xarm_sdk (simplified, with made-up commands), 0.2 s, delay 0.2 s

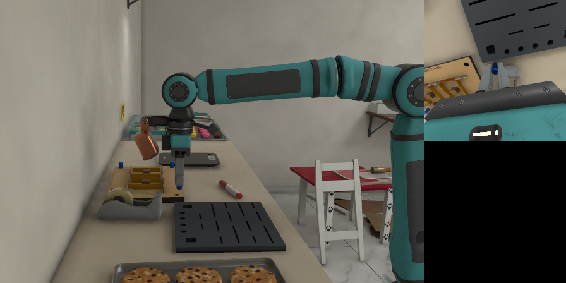R 615 -285 88, 0 0 -100, 33 94 0, 12. Base. Camera 999 682 404, -43 -88 -20, -90 43 3
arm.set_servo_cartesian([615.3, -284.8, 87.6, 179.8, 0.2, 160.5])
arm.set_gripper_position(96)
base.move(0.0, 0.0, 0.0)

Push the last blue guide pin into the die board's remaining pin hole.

arm.set_servo_cartesian([588.7, -368.0, 72.1, 180.2, 0.2, 160.5])
arm.set_gripper_position(3)
base.move(-0.1, 0.2, 0.0)
